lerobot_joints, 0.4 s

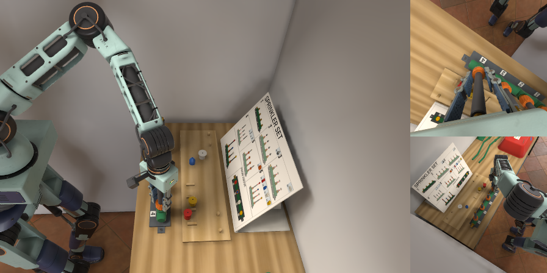R joints -42 60 -68 116 68 59 70, 459 -69 90, 0 0 -100, -75 66 0, 34. Torso joints 412. Base. Camera 507 -563 912, 10 69 -72, 100 -6 8
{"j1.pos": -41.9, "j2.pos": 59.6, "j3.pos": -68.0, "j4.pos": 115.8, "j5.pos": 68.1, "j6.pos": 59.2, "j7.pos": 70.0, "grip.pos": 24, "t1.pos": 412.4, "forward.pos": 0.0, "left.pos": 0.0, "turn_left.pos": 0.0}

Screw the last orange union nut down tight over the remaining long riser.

{"j1.pos": -44.1, "j2.pos": 65.4, "j3.pos": -73.0, "j4.pos": 115.4, "j5.pos": 72.6, "j6.pos": 65.4, "j7.pos": 120.7, "grip.pos": 0, "t1.pos": 412.4, "forward.pos": -0.1, "left.pos": -0.1, "turn_left.pos": 0.0}
